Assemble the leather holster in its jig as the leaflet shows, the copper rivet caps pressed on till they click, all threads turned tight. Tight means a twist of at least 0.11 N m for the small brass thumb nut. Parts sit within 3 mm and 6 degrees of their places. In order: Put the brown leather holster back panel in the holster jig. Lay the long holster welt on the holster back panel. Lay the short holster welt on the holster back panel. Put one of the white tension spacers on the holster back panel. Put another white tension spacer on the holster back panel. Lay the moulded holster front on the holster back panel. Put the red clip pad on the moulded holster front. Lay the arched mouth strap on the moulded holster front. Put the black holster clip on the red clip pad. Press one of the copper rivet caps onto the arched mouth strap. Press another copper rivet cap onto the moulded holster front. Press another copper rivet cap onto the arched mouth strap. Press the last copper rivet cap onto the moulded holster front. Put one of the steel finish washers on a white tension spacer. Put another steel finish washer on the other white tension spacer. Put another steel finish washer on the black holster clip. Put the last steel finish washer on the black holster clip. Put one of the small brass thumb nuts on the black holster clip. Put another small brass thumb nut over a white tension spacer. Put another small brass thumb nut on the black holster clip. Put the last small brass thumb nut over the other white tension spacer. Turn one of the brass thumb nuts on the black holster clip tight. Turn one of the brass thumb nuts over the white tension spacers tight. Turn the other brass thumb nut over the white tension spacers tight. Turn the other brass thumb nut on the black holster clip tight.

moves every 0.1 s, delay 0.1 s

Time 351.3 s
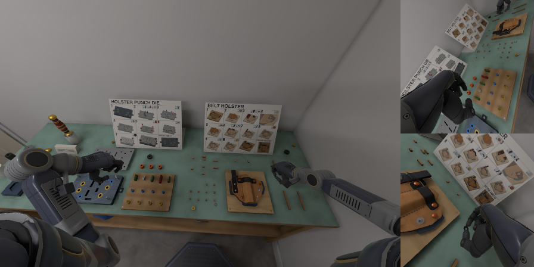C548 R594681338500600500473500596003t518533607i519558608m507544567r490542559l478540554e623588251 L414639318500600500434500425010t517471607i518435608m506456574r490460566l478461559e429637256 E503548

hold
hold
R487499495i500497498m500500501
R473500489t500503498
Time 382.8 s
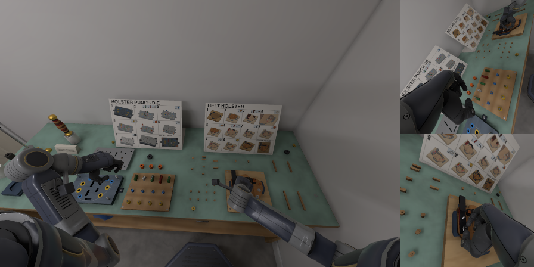C548 R543686322500600500549500587002t517533607i519558608m507544566r490542559l478541553e593627252 L414639318500600500434500425010t517471607i518435608m506456574r490460566l478461559e429637256 E503548

R500501499
hold
R500500499
Ri501495497m500501499r500500499l501500499
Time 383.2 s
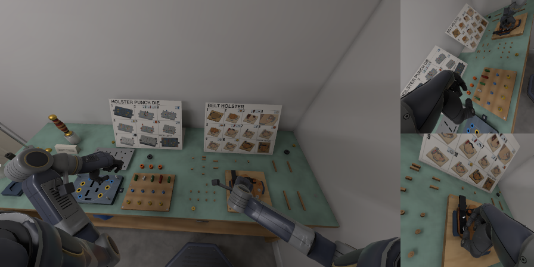C548 R543687322500600500549500587002t517533607i519558608m507544566r490542559l478541553e593627252 L414639319500600500434500425010t517471607i518435608m506456574r490460566l478461559e429637256 E503548

hold
Rm500500499
Rm500500499r500501499
hold
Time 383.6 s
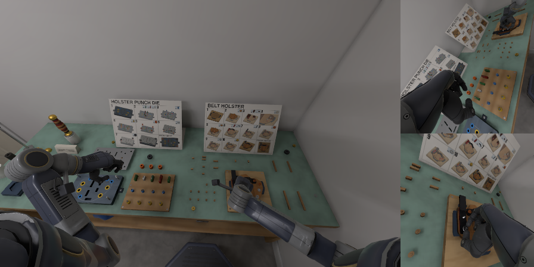C548 R543687322500600500549500587003t517533607i519558608m507545565r490542558l479541552e593627251 L414639319500600500434500425010t517471607i518435608m506456574r490460566l478461559e429637256 E503548

hold
hold
R500500500
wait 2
R501501499
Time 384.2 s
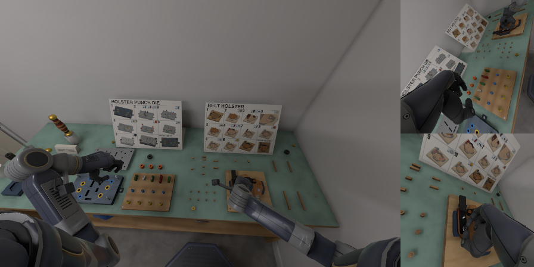C548 R543687323500600500549500587003t517533607i519558608m507545565r490543558l479541552e593627252 L414639319500600500434500425010t517471607i518435608m506456574r490460566l478461559e429637256 E503548

hold
Rt501505498
Rm500500499r500500499l500500499
hold
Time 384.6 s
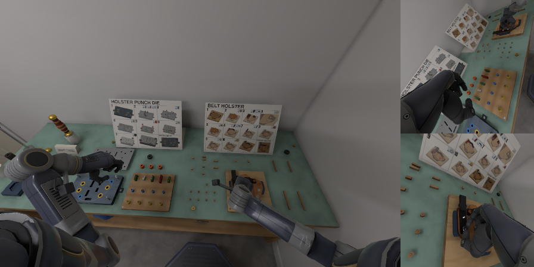C548 R543687323500600500549500587003t517533607i519558608m507545565r490543558l479541552e593627251 L414639319500600500434500425010t517471607i518435608m506456574r490460566l478461559e429637256 E503548

hold
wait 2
R500501499
R500502499
R500502499
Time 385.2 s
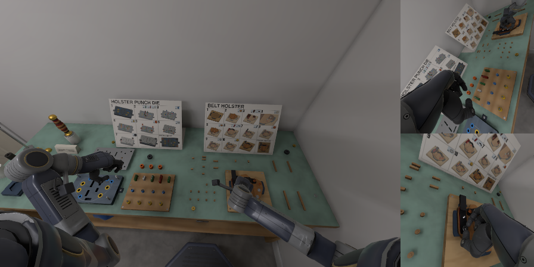C548 R543688323500600500549500587003t517533607i519558608m507545564r490542557l478541551e593627251 L414639318500600500434500425010t517471607i518435608m506456574r490460566l478461559e429637256 E503548

R500502499
hold
R500501499
hold
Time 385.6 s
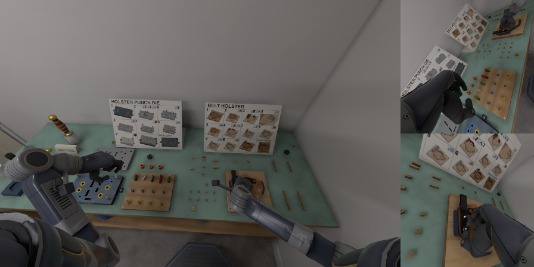C548 R543688323500600500549500587003t517533607i519558608m507545564r490542557l478541551e592627251 L414639318500600500434500425010t517471607i518435608m506456574r490460566l478461559e429637256 E503548

hold
hold
Rt500502499i500497499
Rt500499500i500499500
Rt500498500i500502500
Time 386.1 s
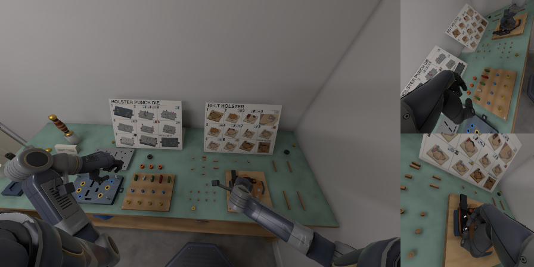C548 R543689323500600500549500587003t517533607i519558608m507545564r490542557l478541551e592627251 L414639318500600500434500425010t517471607i518435608m506456574r490460566l478461559e429637256 E503548

Rt500497501i500503500
Rt500496500i499507500m500500502r500499501l500500501
Rt500498499i499505500m500499505r500499504l500499504
Rm500500506l500499503
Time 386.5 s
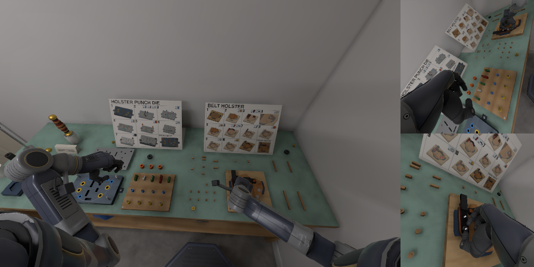C548 R543689323500600500549500587009t517529607i518563608m507545565r490542557l478541552e592627251 L414639318500600500434500425010t517471607i518435608m506456574r490460566l478461559e429637256 E503548

Rm500500506l501499505
Rm500500505r500498504l501499504
Rm500499504l501499504
R500496499r500499503l500500502
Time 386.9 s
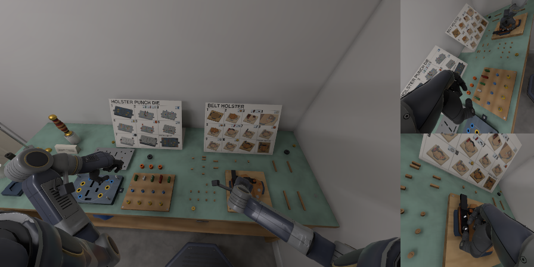C548 R543689323500600500549500587010t517529606i518564608m507544572r490540563l479539558e592627251 L414639318500600500434500425010t517471607i518435608m506456574r490460566l478461559e429637256 E503548

R500490499r500500502l500500501
R503483499500501500500t500498500i500503500
R507477499500503500500r500501501
R519480499500510500500
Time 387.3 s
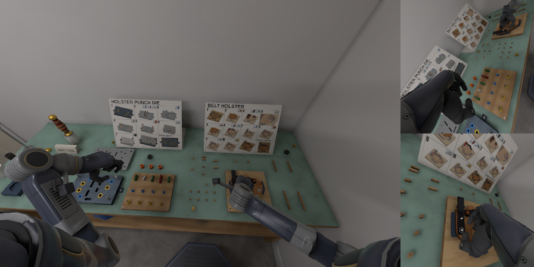C548 R544683323500600500550500586011t517528606i518566608m507543574r490540565l478539559e593627251 L414639318500600500434500425010t517471607i518435608m506456574r490460566l478461559e429637256 E503548

R536490498500520500500
R548497498500526500500
R552500498500528500500
R552500498500529500500
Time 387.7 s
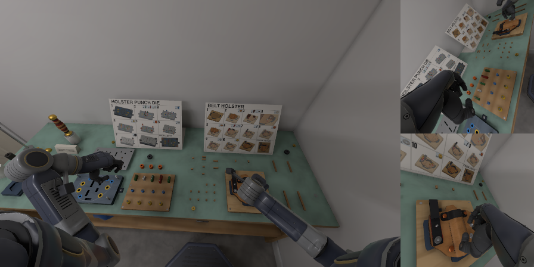C548 R560679322500600500575500567013t518527606i518567608m507543574r490540566l479539559e594627247 L414639319500600500434500425010t517471607i518435608m506456574r490460566l478461559e429637256 E503548

R552500497500529500500
R551500497500529499500
R551500498500529499500
R552500498500529500500
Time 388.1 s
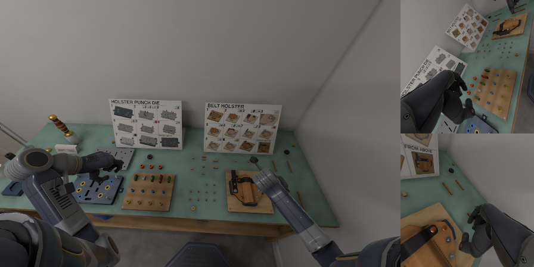C548 R584679322500600500596500527013t518527606i518567608m507543574r490540566l479539559e590629242 L414639319500600500434500425010t517471607i518435608m506456574r490460566l478461559e429637256 E503548

R552501498500528500500e501499513
R552500498500528499500e508495517
R552499498500528499500e510493520
R551500498500526500500e512490520
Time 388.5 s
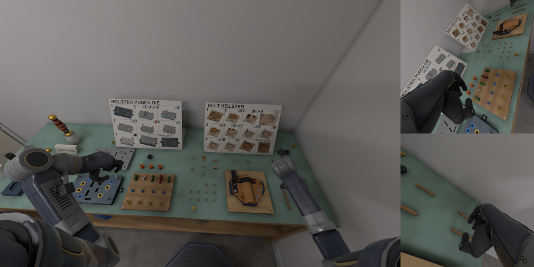C548 R607680321500600500599500483013t518527606i518567608m507543574r490540566l479539559e590629247 L414639319500600500434500425010t517471607i518435608m506456574r490460566l478461559e429637256 E503548

R551500497500524500500e514487521
R551499497500524499500e515485523
R550499497500526499500e515483527
R544499498500524500500
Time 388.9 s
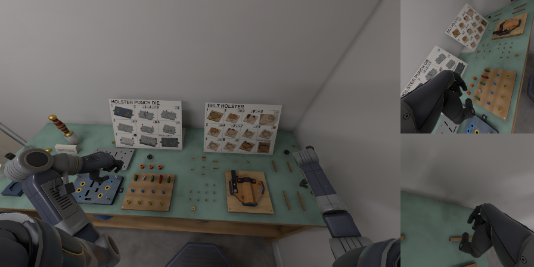C548 R630680321500600500585500447013t518527606i518567608m507543574r490540566l479539559e596624256 L414639318500600500434500425010t517471607i518435608m506456574r490460566l478461559e429637256 E503548

R534499498501519500500
R521499498501511499500
R509499498500504499500
hold
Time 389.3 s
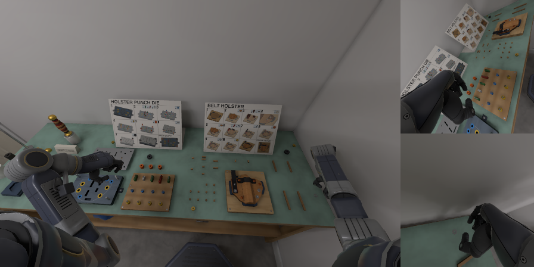C548 R643680320500600500569500428013t518527606i518567608m507543574r490540566l479539559e599618265 L414638318500600500434500425010t517471607i518435608m506456574r490460566l478461559e428637256 E503548

hold
R499499499
hold
hold
R499510499500504500500
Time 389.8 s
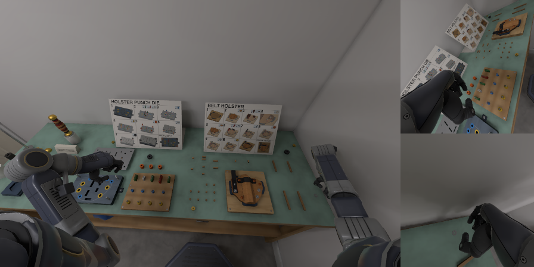C548 R643680320500600500569500428013t518527606i518567608m507543574r490540566l479539559e600617266 L414638318500600500434500425010t517471607i518435608m506456574r490460566l478461559e429637256 E503548

R500522499500507500500
R500528500500507500500
R500529500500505500500
R500524499501503500500
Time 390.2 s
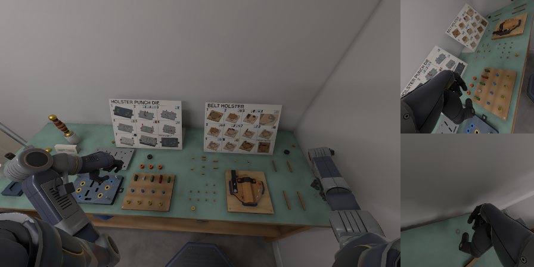C548 R643688320500600500563500422013t518527606i518567608m507543574r490540566l479539559e598617271 L414638318500600500434500425010t517471607i518435608m506456574r490460566l478461559e429637256 E503548

R500517498
R499511499
R499507499
hold
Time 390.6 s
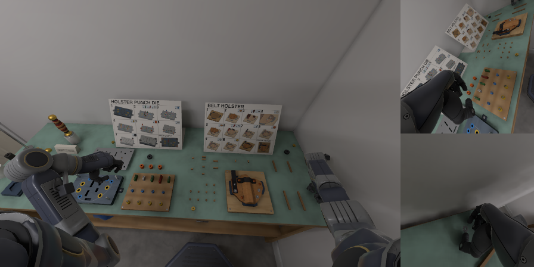C548 R643697320500600500561500421013t518527606i518567608m507543574r490540566l479539559e595616276 L414638318500600500434500425010t517471607i518435608m506456574r490460566l478461559e429637256 E503548

R500500499
Rt500504500i500496500
Rt500505500
Ri500496500
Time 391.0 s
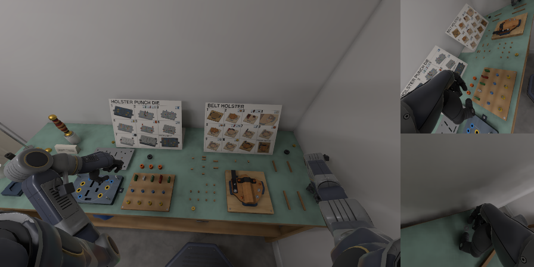C548 R643698320500600500561500421010t518529606i518565607m507543574r490540566l479539559e595616277 L414639318500600500434500425010t517471607i518435608m506456574r490460566l478461559e429637256 E503548

Ri500496501
R499500499i500496501
Rt500502500i500496501
Rt500503500i501495500
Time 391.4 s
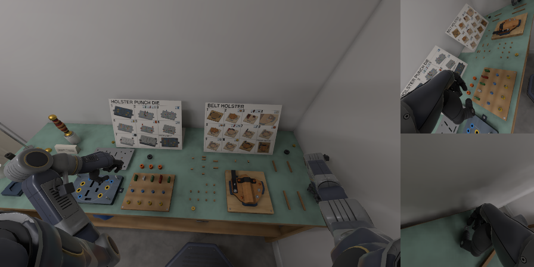C548 R643698320500600500561500421004t518532606i518560608m507543574r490540566l479539559e595616277 L414638318500600500434500425010t517471607i518435608m506456574r490460566l478461559e429637256 E503548

Rt500503500i501495500
Rt500501500i500499500
R499501499500500500500t500501498i500498498
Rt500503498i500497498m500500497r500500497l501500497
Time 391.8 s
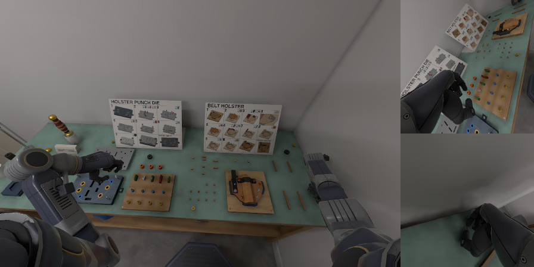C548 R643698320500600500561500421002t517533607i518558608m507543574r490540566l479539559e595616277 L414639318500600500434500425010t517471607i518435608m506456574r490460566l478461559e429637256 E503548

hold
Rt501504498i501496499m500500497r500500497
Rm500500497r500500497l500500498
R500500499m500500497l500500498
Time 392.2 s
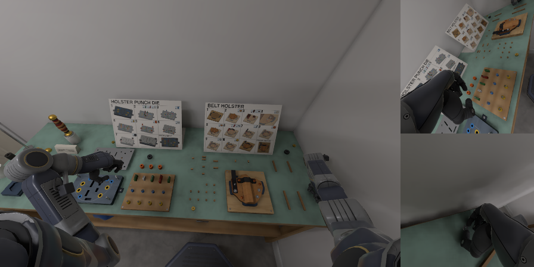C548 R643698320500600500561500421002t518533606i519558608m507543571r490540562l479539556e595616277 L414638318500600500434500425010t517471607i518435608m506456574r490460566l478461559e429637256 E503548

R500497499m500500497r500500497l500501498
R500494500
R500492499m500500497r500501498l500501498
R500491498
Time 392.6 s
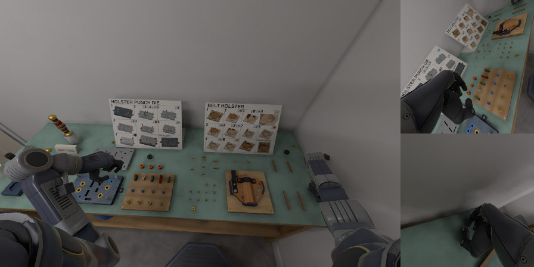C548 R643696320500600500561500421002t518534606i519558608m507543567r490540559l479540554e595616276 L414638318500600500434500425010t517471607i518435608m506456574r490460566l478461559e429637256 E503548

hold
R499498499m500501499r499501499l500501499
R499499499
hold
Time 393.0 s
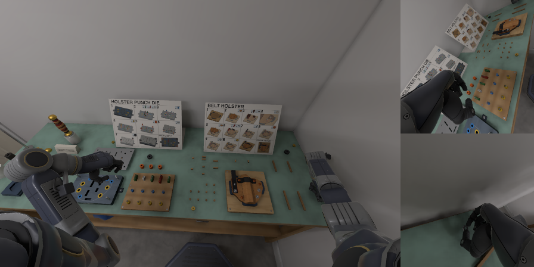C548 R643695320500600500561500421002t518534606i519558608m507544565r490542558l478541552e596616275 L414638318500600500434500425010t517471607i518435608m506456574r490460566l478461559e429637256 E503548

R500498499t500504498i500495497
R499493499t500507497i501492496r500501499
R499486499m500501499l500500499
R499484499t501508496r500501499e506498494
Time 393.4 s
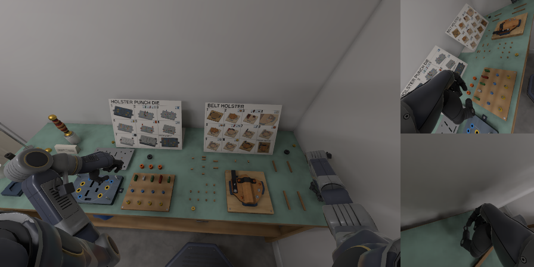C548 R643693320500600500561500421003t518533607i518558608m507544564r490542557l478541552e596617274 L414638318500600500434500425010t517471607i518435608m506456574r490460566l478461559e429637256 E503548

R500484499t501507496m500500499
R500483499t500505498i501495498m500500499
R500484499t500504498i501496498
R500484499m500500501l501500501
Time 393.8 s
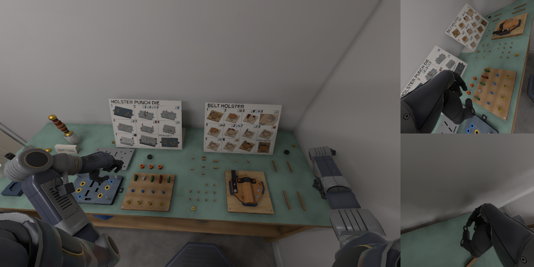C548 R643685320500600500561500421003t518533607i518558608m507545563r490543557l478541551e598616271 L414639318500600500434500425010t517471607i518435608m506456574r490460566l478461559e429637256 E503548

R500485499r500500501
R499491499
hold
R500499499
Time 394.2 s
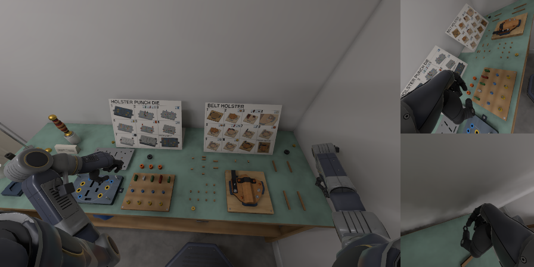C548 R643681320500600500561500421003t518533607i519558608m507545564r490543558l478541552e599616269 L414639318500600500434500425010t517471607i518435608m506456574r490460566l478461559e429637256 E503548

hold
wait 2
R488499500500495500500
R475499501500490500500
R463499502500486500500
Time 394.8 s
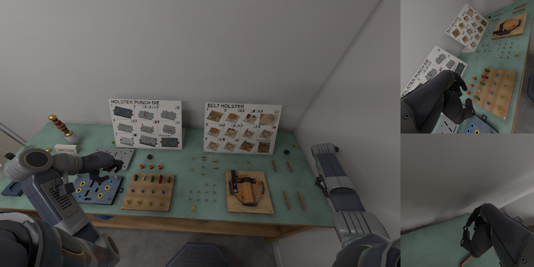C548 R641681320500600500563500423003t518533607i519558608m507545564r490543558l478541552e599617268 L414638318500600500434500425010t517471607i518435608m506456574r490460566l478461559e428637256 E503548

R454499504500482500500e489515482
R448499504500480500500m500499501r500499500e489514483
R447499504500479500500t501505497i501495497e487514486
R447500505500479500500t501506497i501494497m500500499r500500499l500500499e486512489
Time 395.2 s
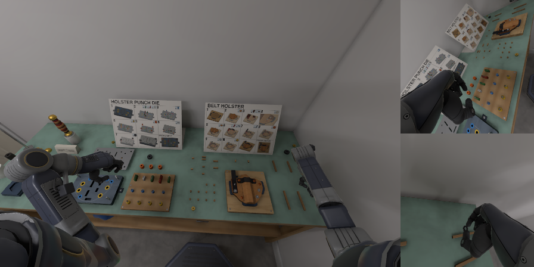C548 R622680322500600500581500442003t518533607i519558608m507545564r490543558l478541552e594624260 L414639318500600500434500425010t517471607i518435608m506456574r490460566l478461559e429637256 E503548

R447500505500479500500t501505497i501495497r500501498e487510492
R447499504500479500500i501494497e488508494
R447499504500479500500t500506497e489507497
R447500505500479501500m500500499e491505501
